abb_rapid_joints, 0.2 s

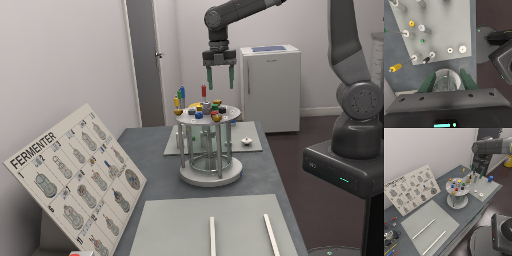R joints 39 21 87 1 72 87, 358 -321 244, 1 1 -100, -81 58 0, 60. Torso joints 447. Base. Camera 985 719 512, -41 -85 -32, -89 46 -8
MoveAbsJ [38.8,20.8,87.2,0.6,72.0,86.6], vmax, fine, tool0;
g_MoveTo 60.2;
Set_torso [447.0];
Set_base [0.0,0.0,0.0];

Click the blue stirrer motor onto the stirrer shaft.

MoveAbsJ [45.1,23.0,87.5,0.2,69.3,70.9], vmax, fine, tool0;
Set_base [-0.1,0.3,0.0];
